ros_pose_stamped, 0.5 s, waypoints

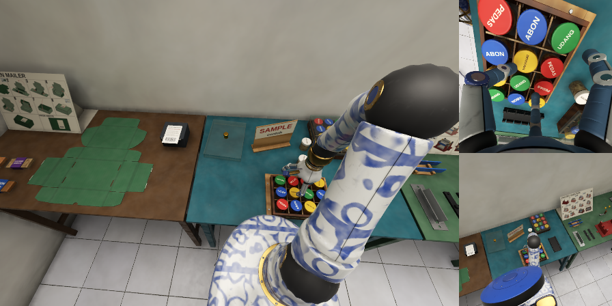R 380 -100 96, 0 1 -100, 97 -24 0, 97, tips 0 -42 146, 74 43 143, -36 21 146. Base. Camera 12 157 796, 58 5 -81, 8 -100 0
pose: {position: {x: 0.3804, y: -0.0998, z: 0.0961}, orientation: {x: -0.788, y: -0.616, z: -0.002, w: 0.002}}
gripper: {position: 0.0971}
thumb: {thumb_x: 0.0000, thumb_y: -0.0421, thumb_z: 0.1463}
index: {index_x: 0.0739, index_y: 0.0428, index_z: 0.1431}
middle: {middle_x: -0.0364, middle_y: 0.0211, middle_z: 0.1463}
base: {forward: 0.0000, left: 0.0000, turn_left: 0.000}

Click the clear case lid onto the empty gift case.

pose: {position: {x: 0.4374, y: 0.0028, z: 0.1051}, orientation: {x: -0.750, y: -0.661, z: -0.001, w: 0.003}}
gripper: {position: 0.0787}
thumb: {thumb_x: 0.0000, thumb_y: -0.0429, thumb_z: 0.1465}
index: {index_x: 0.0463, index_y: 0.0270, index_z: 0.1463}
middle: {middle_x: -0.0376, middle_y: 0.0216, middle_z: 0.1464}
base: {forward: 0.0000, left: 0.0002, turn_left: 0.000}
